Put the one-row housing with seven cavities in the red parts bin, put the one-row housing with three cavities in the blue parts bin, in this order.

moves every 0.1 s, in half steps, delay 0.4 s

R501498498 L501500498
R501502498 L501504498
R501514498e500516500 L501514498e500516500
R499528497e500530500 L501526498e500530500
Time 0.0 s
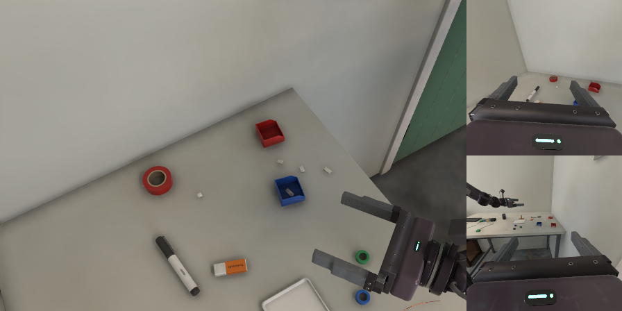C556 R654647433407507463463490592110e751579415 L520651318412507546547525585110e628591259

R501538498e498540499 L501538498e500540500
R501548498e495548497 L499548497e496546503
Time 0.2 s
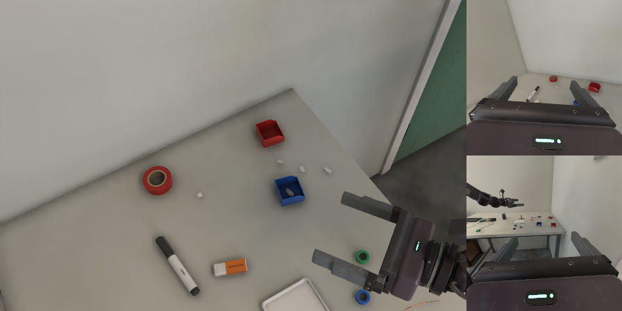C556 R654647433407507463463490592110e751579415 L520651318412507546547525585110e628591259

R501550498e495550497 L498550499e496548504
R499540497e498542499 L501542498e499542502
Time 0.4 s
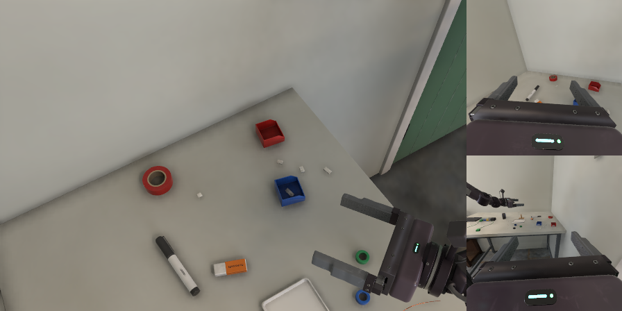C556 R654650433407507463463490592110e751581415 L520653318412507546547525585110e628592259

R499536497e500538500 L501538498e500540500
R501538498e500540500 L501538498e500540500
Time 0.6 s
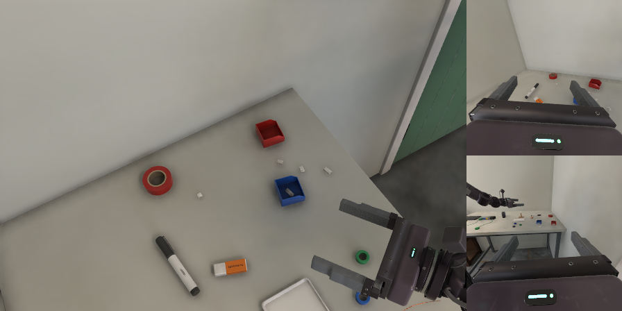C556 R654655433407507463463490592110e751585415 L521658318412507546547525585110e628596259

R501538498e500540500 L501538498e500540500
R501536498e500538500 L501536498e500538500
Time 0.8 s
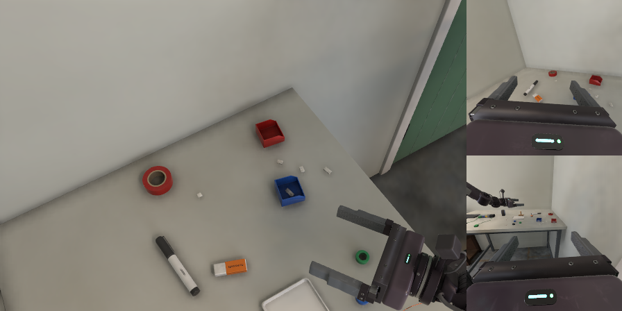C556 R654660433407507463463490592110e750591414 L520664319412507546547525585110e628602259

R501534498e499536502 L501536498e500536500
R501534498e499536502 L501536498e498536499
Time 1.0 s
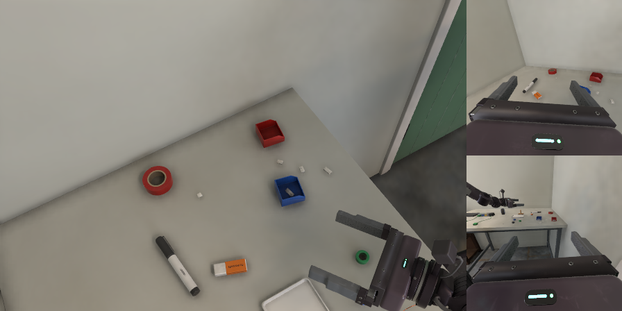C556 R654664433407507463463490592110e750595414 L520668318412507546547525585110e628606259

R499538497e500540500 L501538498e498538499
R499536497e502538501 L501536498e501538498
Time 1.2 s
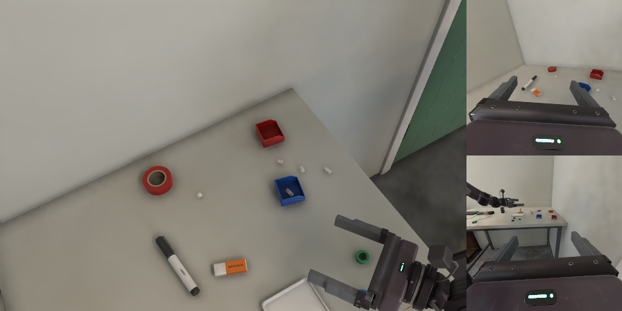C556 R654669433407507463463490592110e750599414 L520672319412507546547525585110e628611259

R501526498e505530503 L501526498e503534495
L499512497
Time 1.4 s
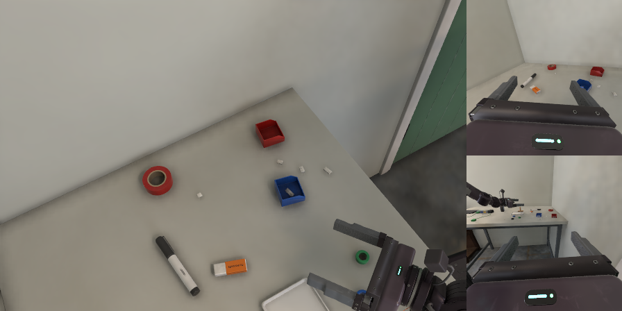C556 R654673433407507463463490592110e750603414 L520676319412507546547525585110e628615259

R503500499
hold
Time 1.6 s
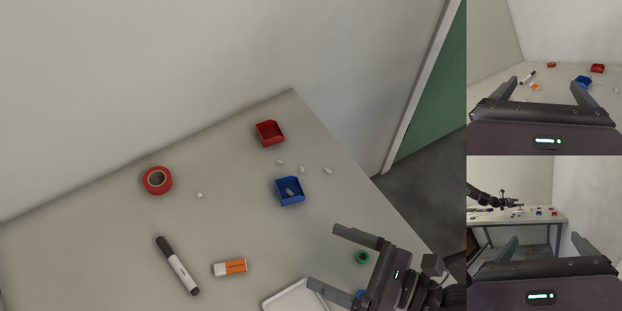C556 R654677433407507463463490592110e750608414 L520681319412507546547525585110e628619259

hold
R499500497
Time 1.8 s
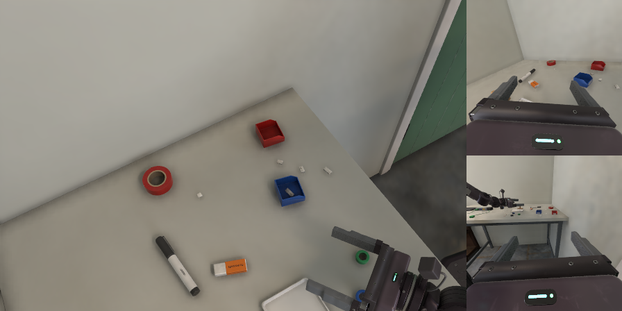C556 R654680433407507463463490592110e751611415 L520683318412507546547525585110e628623259

L501500498500500500460
L499504511496502491460
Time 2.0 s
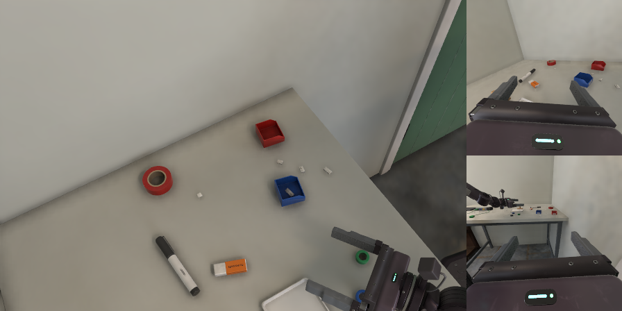C556 R654679433407507463463490592110e751611415 L520683318412507546547525585110e628623258

L496508525489504481460
L494510535485504472500
L493512541482506469460
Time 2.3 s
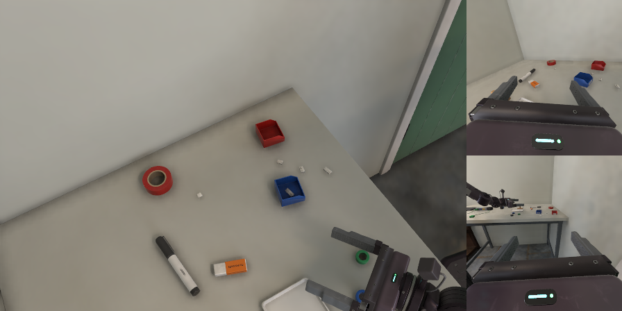C556 R654680433407507463463490592110e751611415 L520683318412507546547525585110e628623259

L492512543482508469460
L493512541483506467460
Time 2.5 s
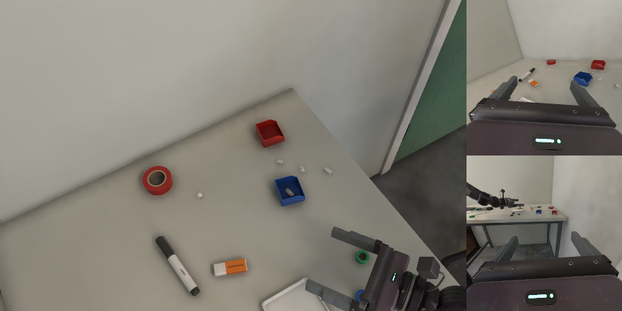C556 R654680433407507463463490592110e751611415 L520684320412510547548525584110e627622258

L493514541481506466460e457498496
L492512543481506466469e471518508
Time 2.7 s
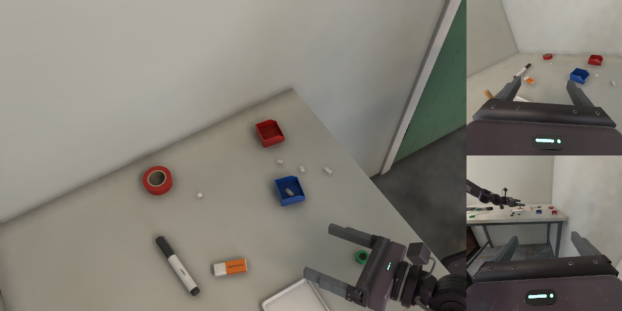C556 R654680433407507463463490592110e751611415 L519685324415521547552525582088e624620256

L494510544483506467500e471532517
L495512542482506469500e456532521
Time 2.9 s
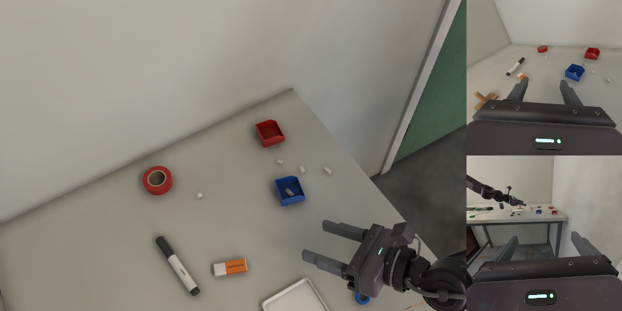C556 R654680433407507463463490592110e751612415 L518686329419535548557524579059e619617253

L492512543482508469500e429524520
L492512543481508466500
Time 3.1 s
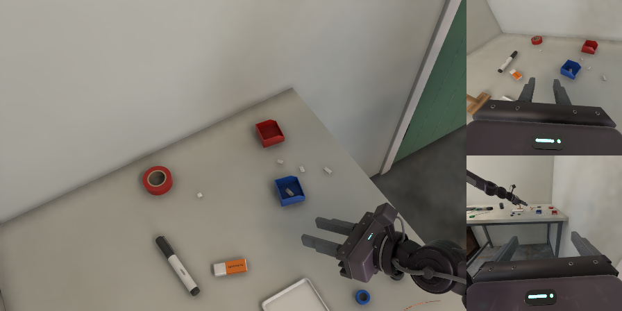C556 R654680433407507463463490592110e751612415 L517688333426548546561522576030e614617253

L493512541481506466500
L493512541482506469500
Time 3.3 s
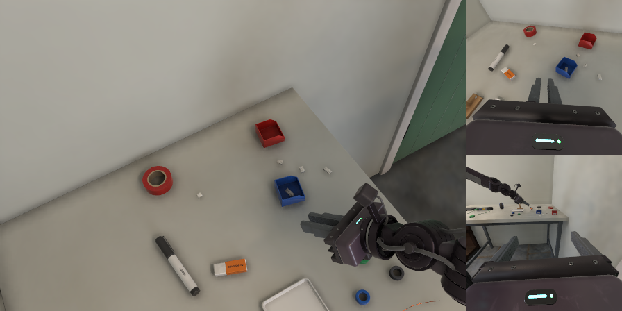C556 R654680433407507463463490592110e751612415 L517689338433560544566519573014e611620255

L494512539482506469500
L497510537484506470500
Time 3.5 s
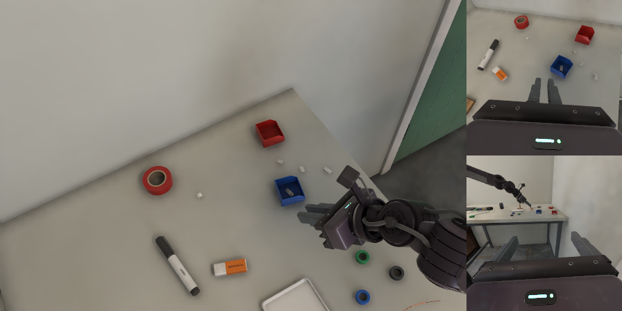C556 R654680433407507463463490592110e751611415 L516691343442570542570516570014e604623257

L497508532486506475500
L499506524488504479500
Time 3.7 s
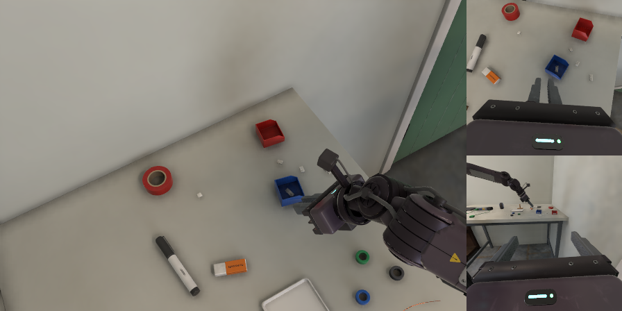C556 R654680433407507463463490592110e751611415 L515692348453580537573511568014e593624260

L501502516490502484500
L502500510494502490500
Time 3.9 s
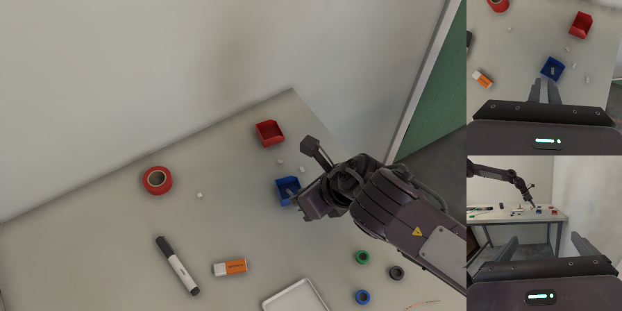C556 R654680433407507463463490592110e751611415 L514693353463587533575507565014e582626266

L502500505
L502502501
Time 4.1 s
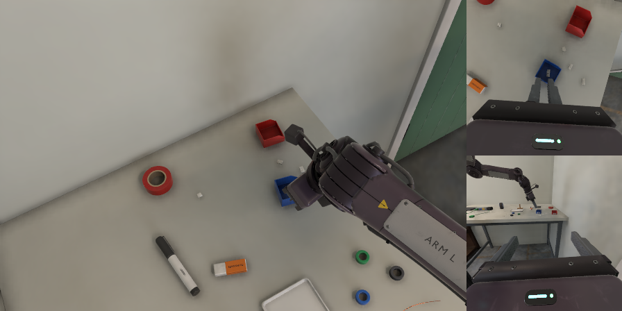C556 R654680433407507463463490592110e751611415 L513695357472592529577503563014e573626273

hold
hold
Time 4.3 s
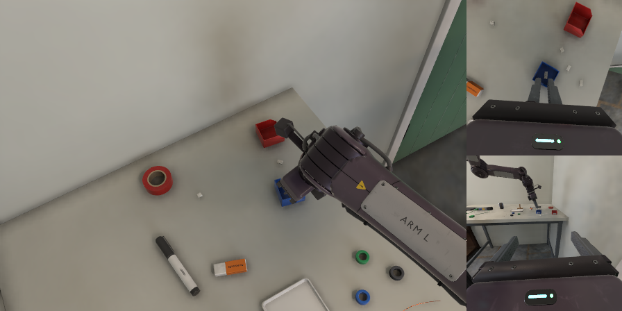C556 R654680433407507463463490592110e751611415 L513695359479594525578501563014e567625277

hold
hold
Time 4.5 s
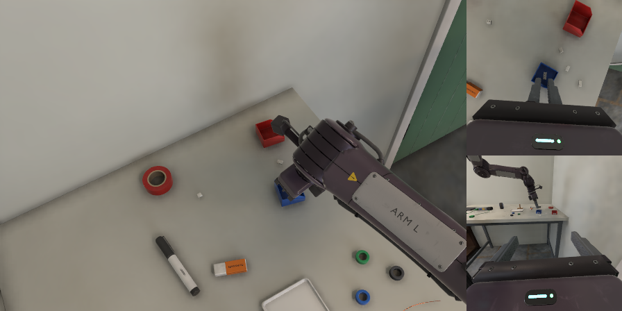C556 R654680433407507463463490592110e751611415 L512695360480595524578500562014e565625279

hold
L503496499
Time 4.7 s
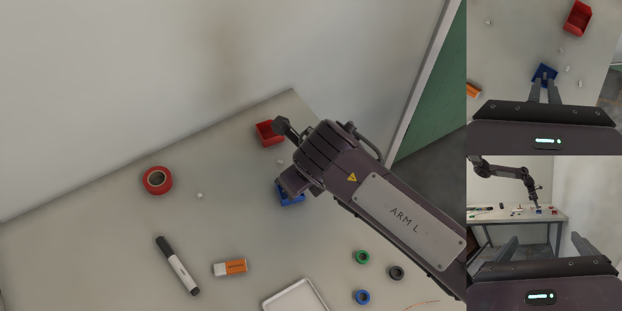C556 R654680433407507463463490592110e751611415 L512696360480595524578500562014e565625279

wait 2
L502512501
L500526504500498500500
L498534508
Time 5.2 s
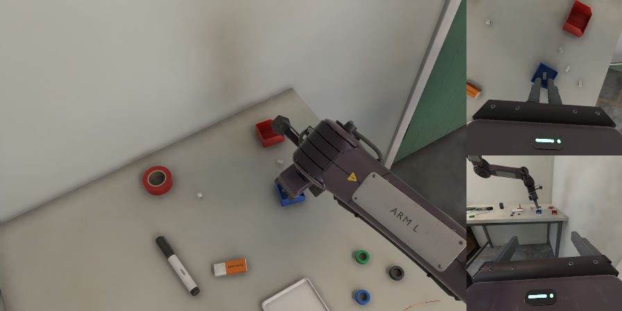C556 R654680433407507463463490592110e751611415 L513695360480595524578500562014e565625279

L496534509e497514519
L496526507500500500500e499512515
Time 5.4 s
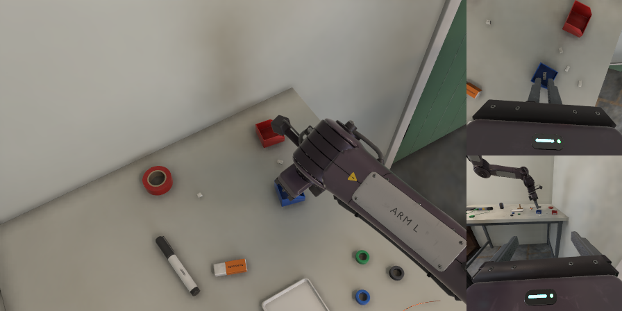C556 R654680433407507463463490592110e751611415 L512696360480595524578500562014e565625279

L498518504e498508513
L500508500
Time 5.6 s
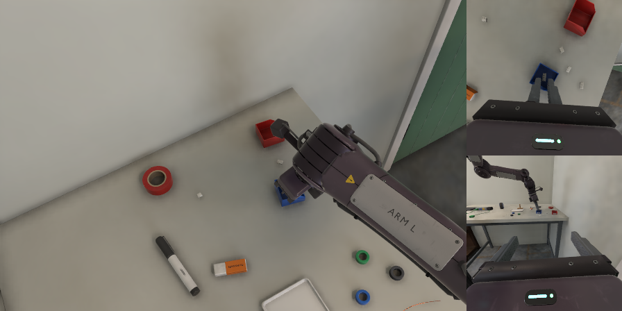C556 R654680433407507463463490592110e751611415 L512700360480595524578500563014e565625280

hold
hold
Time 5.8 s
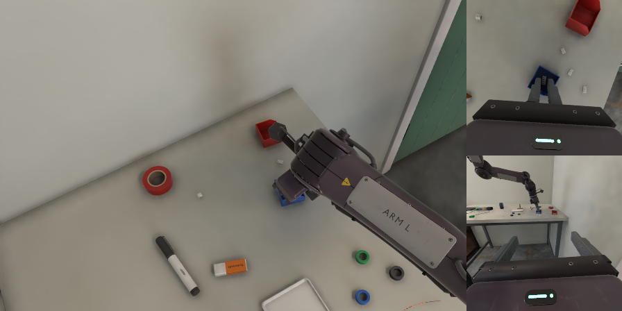C556 R654680433407507463463490592110e751611415 L511704362481595524578500563014e565627281

L503498499500500500486
hold
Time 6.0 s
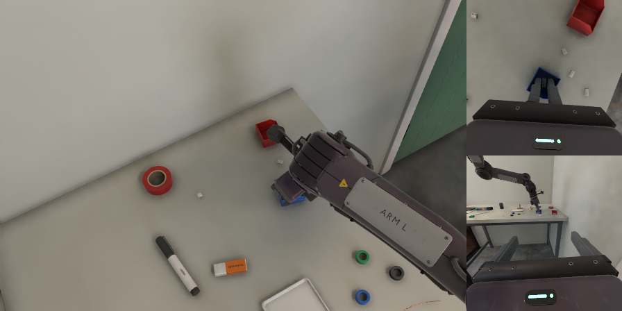C556 R654680433407507463463490592110e751611415 L511705362481595524578500563014e565627282

L500498500
hold
L503498499
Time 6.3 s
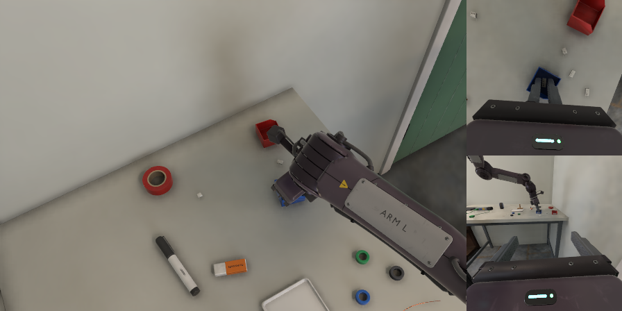C556 R654680433407507463463490592110e751611415 L511705362481595524578500563014e565628282

hold
hold
